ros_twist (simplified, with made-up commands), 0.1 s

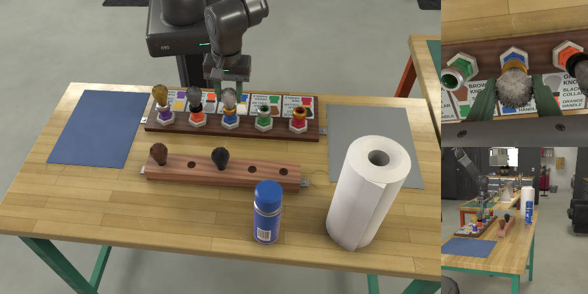R 481 115 885, 0 0 -100, -22 -97 0, 41. Camera 1212 88 1566, -64 -1 -77, 6 100 -6

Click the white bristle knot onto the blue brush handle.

twist: {linear: {x: 0.000, y: 0.000, z: 0.000}, angular: {x: 0.00, y: 0.00, z: 0.00}}
gripper: {position: 0.053}
